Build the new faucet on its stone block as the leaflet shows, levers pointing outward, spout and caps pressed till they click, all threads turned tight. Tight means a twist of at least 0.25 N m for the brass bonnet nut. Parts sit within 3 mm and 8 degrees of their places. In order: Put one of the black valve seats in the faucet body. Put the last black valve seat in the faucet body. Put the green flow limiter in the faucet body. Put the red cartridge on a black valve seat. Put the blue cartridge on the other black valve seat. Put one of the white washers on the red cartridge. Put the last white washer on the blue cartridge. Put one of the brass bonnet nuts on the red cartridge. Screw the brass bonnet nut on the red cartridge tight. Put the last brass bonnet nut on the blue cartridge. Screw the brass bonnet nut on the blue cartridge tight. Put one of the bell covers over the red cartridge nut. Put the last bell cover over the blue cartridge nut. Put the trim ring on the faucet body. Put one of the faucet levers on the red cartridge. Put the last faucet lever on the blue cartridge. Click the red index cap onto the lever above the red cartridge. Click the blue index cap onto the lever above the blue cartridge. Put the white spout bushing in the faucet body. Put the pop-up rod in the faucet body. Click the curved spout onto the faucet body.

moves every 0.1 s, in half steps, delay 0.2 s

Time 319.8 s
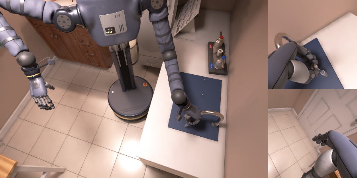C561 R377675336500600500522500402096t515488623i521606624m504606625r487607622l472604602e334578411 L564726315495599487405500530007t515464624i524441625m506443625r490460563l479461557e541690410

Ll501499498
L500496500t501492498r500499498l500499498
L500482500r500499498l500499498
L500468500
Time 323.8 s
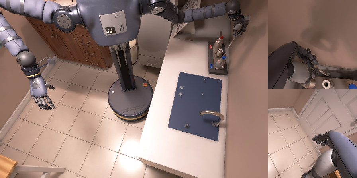C561 R377675336500600500522500402096t515488623i521606624m504606625r487607622l472604602e334578411 L654691450503599485405498469007t515464624i524441625m506443625r489458556l478458551e561674480

L500524502
L498508500
hold
hold
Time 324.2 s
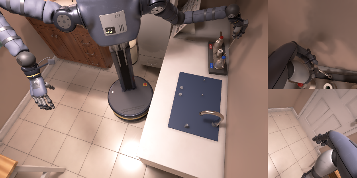C561 R377675336500600500522500402096t515488623i521606624m504606625r487607622l472604602e334578411 L657698452504599486405499468007t515464624i524441625m506443625r489458556l478458551e560675479

L500514498
L500528498502500498500
L500538498504500498500
L500542498506500498500
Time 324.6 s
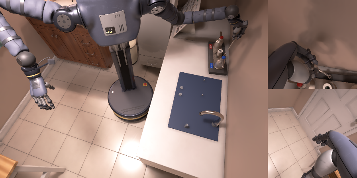C561 R377675336500600500522500402096t515488623i521606624m504606625r487607622l472604602e334578411 L657700452504599487405500468007t515464624i524441625m506443625r489458556l478458551e560675479

L500540498
L500534500502500498500
L500520500
hold
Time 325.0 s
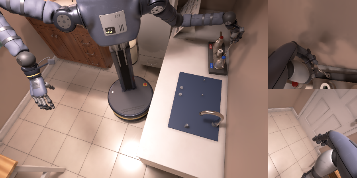C561 R377675336500600500522500402096t515488623i521606624m504606625r487607622l472604602e334578411 L657708451505599490405502468007t515464624i524441625m506443625r489458556l478458551e558677477

hold
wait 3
L500502500
L500506500
L500510500
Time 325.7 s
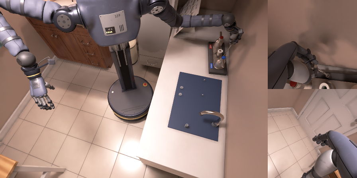C561 R377675336500600500522500402096t515488623i521606624m504606625r487607622l472604602e334578411 L657710451506599490405502468007t515464624i524441625m506443625r489458556l478458551e557678477

L500512500
L500512500
L500510500
L500510500
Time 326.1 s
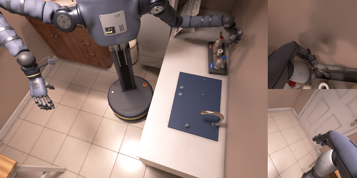C561 R377675336500600500522500402096t515488623i521606624m504606625r487607622l472604602e334578411 L657712451506599490405502468007t515464624i524441625m506443625r489458556l478458551e556679477

L498510500
L498510500
L500512500
L500512500e502498504
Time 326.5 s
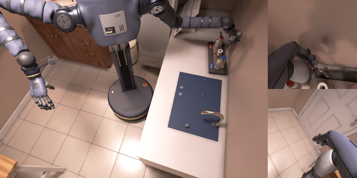C561 R377675336500600500522500402096t515488623i521606624m504606625r487607622l472604602e334578411 L657714451506599490405502468007t515464624i524441625m506443625r489458556l478458551e556679476

L500512502
L500510502
L500510500
L500510498
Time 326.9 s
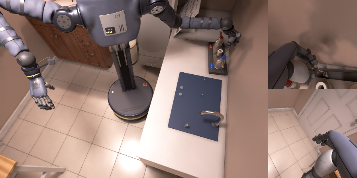C561 R377675336500600500522500402096t515488623i521606624m504606625r487607622l472604602e334578411 L657717451506599490405502468007t515464624i524441625m506443625r489458556l478458551e556679477

L500510500
L500512500
L500512500
L500510500
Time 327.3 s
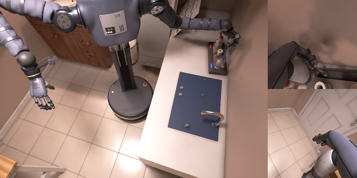C561 R377675336500600500522500402096t515488623i521606624m504606625r487607622l472604602e334578411 L657719451506599490405502468007t515464624i524441625m506443625r489458556l478458551e555680476

L498510502
hold
L502500500t501492498i499506498m500504498
L502500500
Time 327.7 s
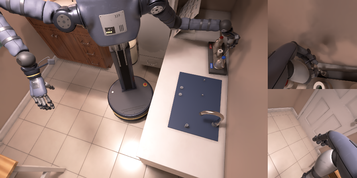C561 R377675336500600500522500402096t515488623i521606624m504606625r487607622l472604602e334578411 L657720451506599490405503468007t515464624i524442625m506443625r489458556l478458551e555680476

hold
hold
hold
hold
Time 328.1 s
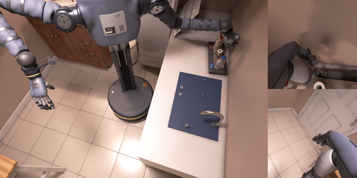C561 R377675336500600500522500402096t515488623i521606624m504606625r487607622l472604602e334578411 L657720451506599490405502468007t516465624i524442625m506443625r489458556l478458551e555680476

Lt500494499i499503499m500503499
L500502502t500499500i500501500m500501500
Lt500501500i500499500m500499500
Lt500502500i500498500m500497500
Lt500503500i500496500m500496500
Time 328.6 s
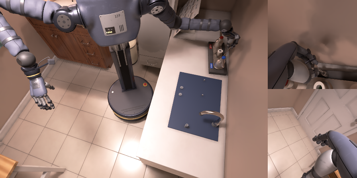C561 R377675336500600500522500402096t515488623i521606624m504606625r487607622l472604602e334578411 L657720451506599490405502468008t515465625i524442625m506443625r489458556l478458551e555680476

Lt500505500i500494500m500493500r500500501l500500501
Lt500508500i500492500m500491500r500500503l501502503
Lr500501503l501502505
Lr500502507l500501503
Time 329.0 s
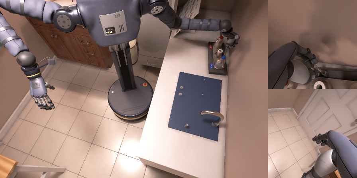C561 R377675336500600500522500402096t515488623i521606624m504606625r487607622l472604602e334578411 L657721452506599490405502468015t515469625i524438625m506439625r489458556l478458551e555680476

Lm500498500l500500502
Lr500500504l500500502
Lr500500502
L500494500r500500502l501500502
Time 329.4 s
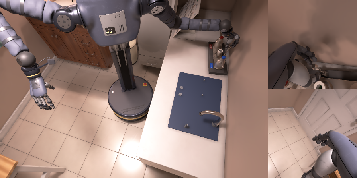C561 R377675336500600500522500402096t515488623i521606624m504606625r487607622l472604602e334578411 L657721452506599490405502468028t515475625i524432625m506432625r490460563l478460555e555680476

L500480500l501500502
L500460498
L496432498
L492408494l500500501
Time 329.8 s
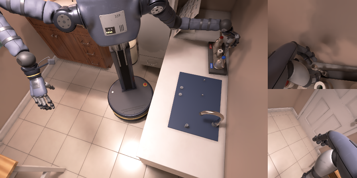C561 R377675336500600500522500402096t515488623i521606624m504606625r487607622l472604602e334578411 L657719452506599490405502468029t515475625i524432625m506431625r490460566l478460558e555680476

L485400483
L475404475
L466416462e518484505
L460432456502504502500
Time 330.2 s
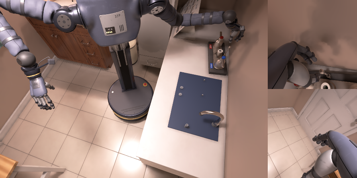C561 R377675336500600500522500402096t515488623i521606624m504606625r487607622l472604602e334578411 L655701450506599490405503468029t515475625i524432625m506431625r490460566l478460559e558677478

L462454460502518502500
L468472464500532500500t500504499i500496500m500496500
L468482464500538500500
L464486462500536500500t500504500
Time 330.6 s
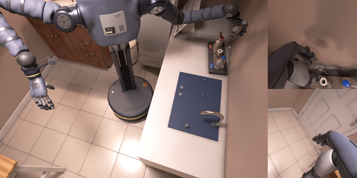C561 R377675336500600500522500402096t515488623i521606624m504606625r487607622l472604602e334578411 L648686441505599491404503474029t515475625i524432625m506431625r490460566l478460559e560675479

L458490456500536500500
L452494450500538502500
L447498443500538502500
L443502439500536500500
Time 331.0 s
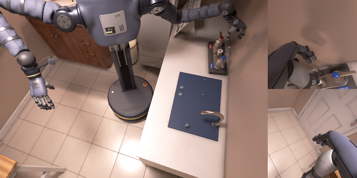C561 R377675336500600500522500402096t515488623i521606624m504606625r487607622l472604602e334578411 L640683433503599490400503501037t515479624i524428625m506427625r490460566l478460559e558675481

L441506435500536500500e492502506
L441506433500536500500e498498504
L445506431500536500500
L449506431500536500500
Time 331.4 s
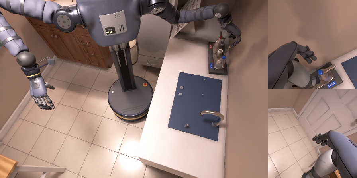C561 R377675336500600500522500402096t515488623i521606624m504606625r487607622l472604602e334578411 L627683420500600490404503528037t515480625i524428625m506427625r490460566l478460559e556675483

L453506430500536500500
L458506428500536500500
L462506426500536500500
L464506426502538502500
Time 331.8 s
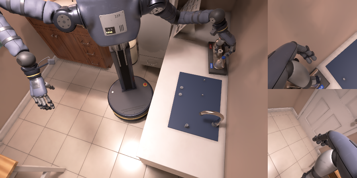C561 R377675336500600500522500402096t515488623i521606624m504606625r487607622l472604602e334578411 L616685405498600491415503553037t515480625i524428625m506427625r490460566l478460559e557675482

L470504424500538500500
L474504423500536500500
L476506421500536500500
L480506421500536500500
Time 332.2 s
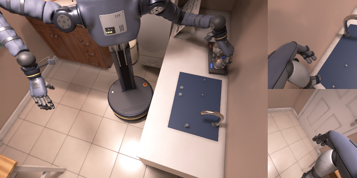C561 R377675336500600500522500402096t515488623i521606624m504606625r487607622l472604602e334578411 L608686389496600493433502574037t515480625i524428625m506427625r490460566l478460559e564673476

L484506419500536500500
L488506417500536500500
L490504415500536502500
L492504414498536502500
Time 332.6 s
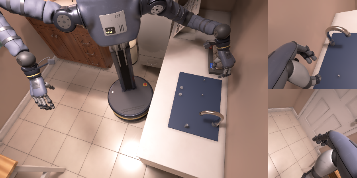C561 R377675336500600500522500402096t515488623i521606624m504606625r487607622l472604602e334578411 L603687372494600496456501590037t515480625i524428625m506427625r490460566l478460559e574669467

L496506414498536500500
L498506414500536500500
L500504414500536500500
L500504412498536500500
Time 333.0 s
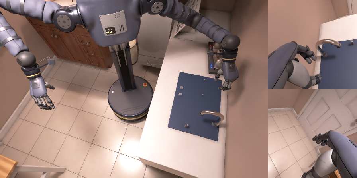C561 R377675336500600500522500402096t515488623i521606624m504606625r487607622l472604602e334578411 L601689354493600498481501598037t515480625i524428625m506427625r490460566l478460559e584662453

L498506412498536500500
L496506418500536500500
L497506434500536498500
L496512450498532498500
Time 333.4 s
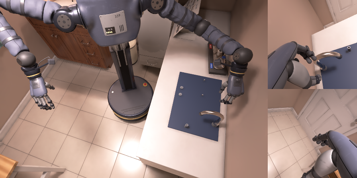C561 R377675336500600500522500402096t515488623i521606624m504606625r487607622l472604602e334578411 L601690335493600501508500600037t515480625i524428625m506427625r490460566l478460559e586660432

L498528458498518500500
L498542464
L499544478
L500536492
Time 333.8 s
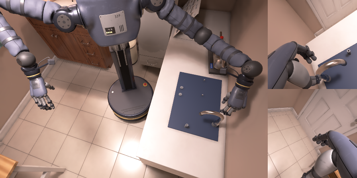C561 R377675336500600500522500402096t515488623i521606624m504606625r487607622l472604602e334578411 L601693323493600502530500595037t515480625i524428625m506427625r490460566l478460559e583659415

L500520500
hold
hold
L500498500
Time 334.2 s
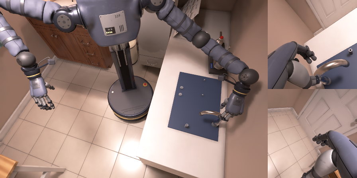C561 R377675336500600500522500402096t515488623i521606624m504606625r487607622l472604602e334578411 L600701320493600502530500595037t515480625i524428625m506427625r490460566l478460559e581661412

L500500500500502498500
L500500500498502494500
L500504502496500490500
L498514502497500486500
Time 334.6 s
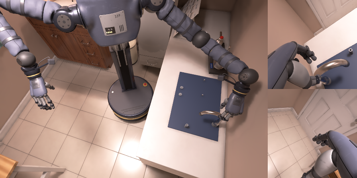C561 R377675336500600500522500402096t515488623i521606624m504606625r487607622l472604602e334578411 L600701320494600502530500595037t515480625i524428625m506427625r490460566l478460559e581661412

L498524502497500488500
L498534502
L500536500498500498500
L500532500
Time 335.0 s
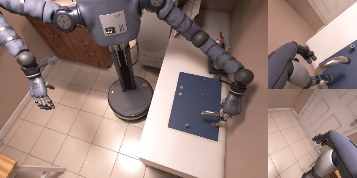C561 R377675336500600500522500402096t515488623i521606624m504606625r487607622l472604602e334578411 L601704320502600500530499595037t515480625i524428625m506427625r490460566l478460559e580663415

L500522500
L500510500
hold
hold
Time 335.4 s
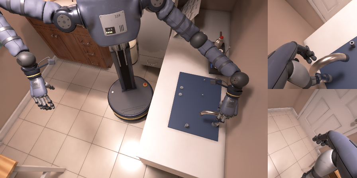C561 R377675336500600500522500402096t515488623i521606624m504606625r487607622l472604602e334578411 L601710320503600499530500595037t515480625i524428625m506427625r490460566l478460559e579665416

Lt500493500i500505500m500505500
hold
Lt500494500i500505500m500505500
Lt500495500i500505500m500505500
Lt500495500i500505500m500505500
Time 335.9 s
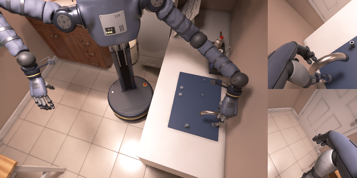C561 R377675336500600500522500402096t515488623i521606624m504606625r487607622l472604602e334578411 L601711320503600499530500595029t515475625i524431625m506431625r490460566l478460559e579665415

Lt500495500i500505500m500505500
Lt500495500i500505500m500505500
Lt500497499i499501500m500501500
Lt501486495i498505498m500505497r500500498l501500499
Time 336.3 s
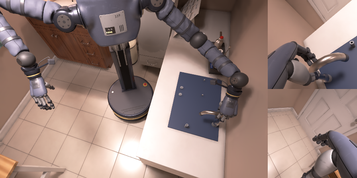C561 R377675336500600500522500402096t515488623i521606624m504606625r487607622l472604602e334578411 L601711320503600499530500595019t515470625i524436625m506436625r490460566l478460559e579665415

Lt502475491i498510496m500510495r500500497l501500497
Lt503472489i498514495m499513494
Lr500500497l501500498
Lt503473489i498514495m499514494r500500497l501499498
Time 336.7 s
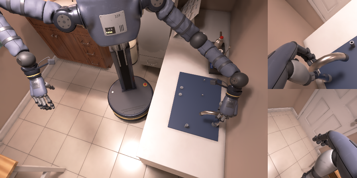C561 R377675336500600500522500402096t515488623i521606624m504606625r487607622l472604602e334578411 L601711320503600499530500595016t515468624i524437625m507437625r490460564l479460557e579665415

Ll501500498
Lr500500497l500500498
L500494500
L500480500r500499497l500500498
L500462500
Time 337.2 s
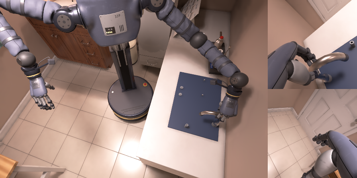C561 R377675336500600500522500402096t515488623i521606624m504606625r487607622l472604602e334578411 L601711320503600499530500595015t515468624i524438625m506437625r490460560l479460554e579665415

L500446500r500499498l500499498
L500428502
L500410504
L503406516r500499499l500499499
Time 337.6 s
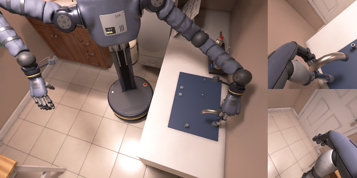C561 R377675336500600500522500402096t515488623i521606624m504606625r487607622l472604602e334578411 L601702320503600499530500595015t515468624i524438625m506437625r490459557l478459552e580663416

L514422549
L522446581502498502500
L527468599t502473489r500499499
L529480606500498502500
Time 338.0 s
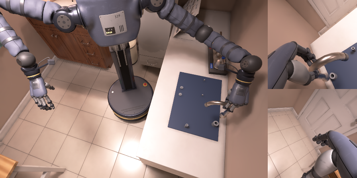C561 R377675336500600500522500402096t515488623i521606624m504606625r487607622l472604602e334578411 L602685327504600499530500595015t515468624i524438625m506437625r490458556l478458551e585658420

L529486608
L527486605500498500500
L527486603e496492590
L529484606502496502500e482510575
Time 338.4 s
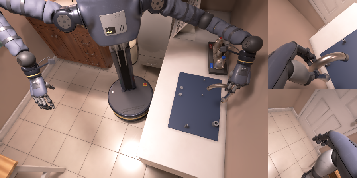C561 R377675336500600500522500402096t515488623i521606624m504606625r487607622l472604602e334578411 L609681350503600499529500596015t515468624i524438625m506437625r490457556l478458551e590653441

L531486608e475520565
L531488608e471524559
L529488608502498500500e471524551
L529486606502496500500e470522547
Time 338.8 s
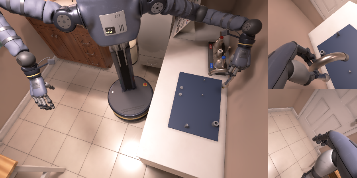C561 R377675336500600500522500402096t515488623i521606624m504606625r487607622l472604602e334578411 L615678372502600499527501596015t515468624i524438625m506437625r490457556l478458551e587654458

L531488608e472516543
L531488608502498502500
L529488608502498502500
L529488608502496502500
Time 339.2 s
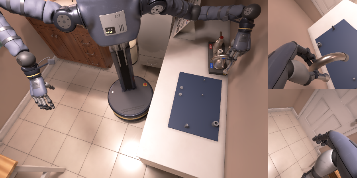C561 R377675336500600500522500402096t515488623i521606624m504606625r487607622l472604602e334578411 L621675394502600499525500597015t515468624i524438625m506437625r490457556l478458551e581659468

L529490610e482486547
L529490610500498500500e485464563
L531486608500496500500e487462557
L529486608e490474538
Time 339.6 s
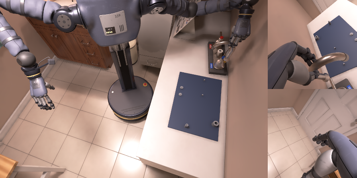C561 R377675336500600500522500402096t515488623i521606624m504606625r487607622l472604602e334578411 L627672417502600499523501597015t515468624i524438625m506437625r490457556l478458551e577659476

L529488606502498502500e490470536
L527494601502496502500e492466536
L524510589e491478526
L518530575
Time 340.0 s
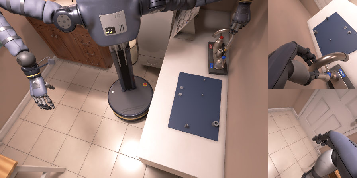C561 R377675336500600500522500402096t515488623i521606624m504606625r487607622l472604602e334578411 L634669440501600499521501598015t515468624i524438625m506437625r490457556l478458551e574652486

L513552553
L508564532
L505556514
L502540504
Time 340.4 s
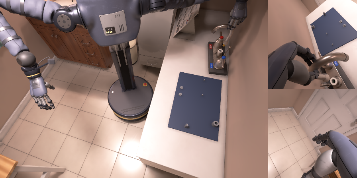C561 R377675336500600500522500402096t515488623i521606624m504606625r487607622l472604602e334578411 L637678454501600499520501598015t515468624i524438625m506437625r490457556l478458551e572650490

L498518500
hold
hold
hold
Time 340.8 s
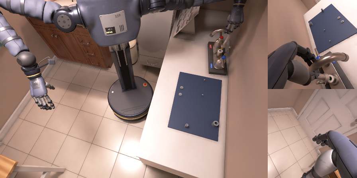C561 R377675336500600500522500402096t515488623i521606624m504606625r487607622l472604602e334578411 L638685455501600499520501598015t515468624i524438625m506437625r490457556l478458551e571653490

hold
L500504498500498498500
L500512498
L498514498500498500500
L498514500500498500500
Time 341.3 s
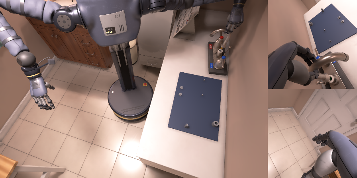C561 R377675336500600500522500402096t515488623i521606624m504606625r487607622l472604602e334578411 L638685455501600499519500598015t515468624i524438625m506437625r490457556l478458551e571653490

hold
hold
hold
hold
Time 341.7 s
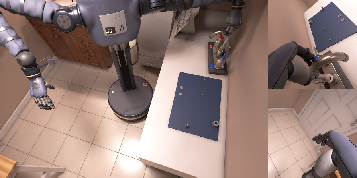C561 R377675336500600500522500402096t515488623i521606624m504606625r487607622l472604602e334578411 L638689455502600499518500598015t515468624i524438625m506437625r490457556l478458551e570655490

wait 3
L498498500
L498502500498498498500
L498506500
L500508500
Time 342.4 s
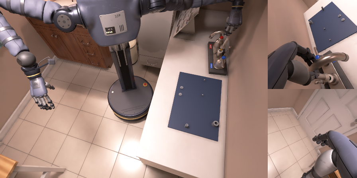C561 R377675336500600500522500402096t515488623i521606624m504606625r487607622l472604602e334578411 L638689455502600499518500598015t515468624i524438625m506437625r490457556l478458551e570655490

L500508500
L500510500
L498510500
L498508500
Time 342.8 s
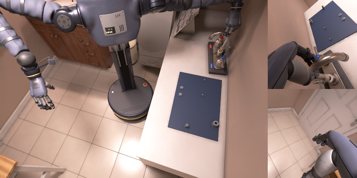C561 R377675336500600500522500402096t515488623i521606624m504606625r487607622l472604602e334578411 L638691455503600499517501598015t515468624i524438625m506437625r490457556l478458551e569656490

L498508500
L500508500
L500508500
L500506500
